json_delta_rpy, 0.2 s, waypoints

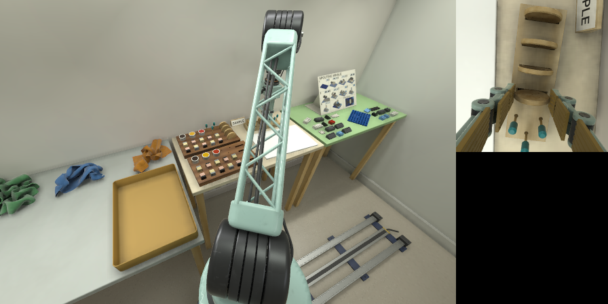R 229 -977 68, 0 0 -100, 65 -76 0, 60. Base. Camera 15 134 738, 31 -68 -67, -91 -41 0

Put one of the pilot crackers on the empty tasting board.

{"arm": {"position": {"x": 2.5, "y": 10.4, "z": 40.6}, "rotation": {"roll": 0.0, "pitch": 0.0, "yaw": 3.1}}, "base": {"forward": -0.1, "left": 0.0, "turn_left": 0.0}}
